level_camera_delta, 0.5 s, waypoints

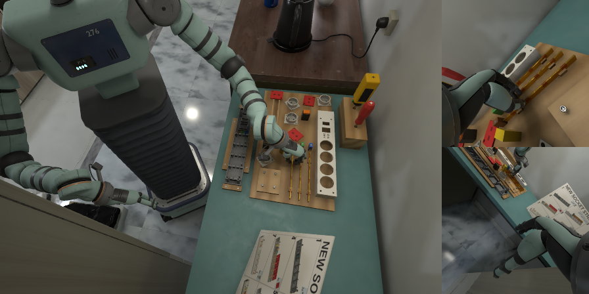R -322 710 225, 0 100 0, 99 0 -10, 81, tips 13 -10 103, 18 89 104, 3 90 105. L 182 776 382, 7 100 -2, -98 8 19, 10, tips 13 -28 105, 17 -50 105, 3 -51 106. Base. Camera 819, -8 86 50, 100 9 0

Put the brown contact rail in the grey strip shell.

R500500500t500500500 L501521499500500500499t500500500i500500500m500500500 B500500500
